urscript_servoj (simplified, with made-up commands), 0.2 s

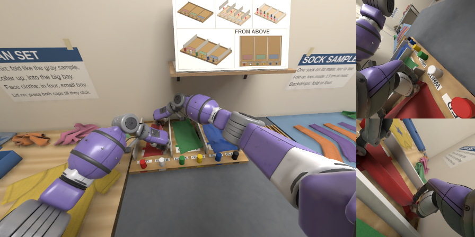R joints 93 33 -60 53 92 -49 -74, 712 -209 56, 41 -8 -91, 34 94 7, 0, tips 20 44 122, 23 58 123, 5 45 124, -10 44 55. L joints 85 1 -56 67 71 -71 -69, 542 -144 51, 29 -11 -95, 37 93 0, 0, tips 17 -49 121, 23 -63 124, 5 -56 124, -11 -44 55. Torso joints 400. Base. Head -28 36. Camera 174 -41 496, 71 -38 -59, -47 -88 0
right: servoj([1.6145, 0.5781, -1.0472, 0.9221, 1.6040, -0.8542, -1.2973])
right: rq_move(255)
right: set_thumb([0.020, 0.044, 0.122])
right: set_index([0.023, 0.058, 0.123])
right: set_middle([0.005, 0.045, 0.124])
right: set_ring([-0.010, 0.044, 0.055])
left: servoj([1.4799, 0.0240, -0.9731, 1.1749, 1.2379, -1.2315, -1.2084])
left: rq_move(255)
left: set_thumb([0.017, -0.049, 0.121])
left: set_index([0.023, -0.063, 0.124])
left: set_middle([0.005, -0.056, 0.124])
left: set_ring([-0.011, -0.044, 0.055])
set_torso([0.400])
set_base([0.000, 0.000, 0.0000])
set_head([-0.4875, 0.6297])

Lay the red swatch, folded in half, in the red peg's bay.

right: servoj([1.6145, 0.5993, -1.0414, 0.9429, 1.6071, -0.8645, -1.2939])
right: set_thumb([0.017, 0.054, 0.118])
right: set_index([0.023, 0.055, 0.122])
right: set_middle([0.005, 0.039, 0.120])
left: servoj([1.4788, 0.0228, -0.9747, 1.1907, 1.2296, -1.2277, -1.1958])
left: set_thumb([0.017, -0.058, 0.117])
left: set_index([0.023, -0.060, 0.123])
left: set_middle([0.005, -0.049, 0.121])
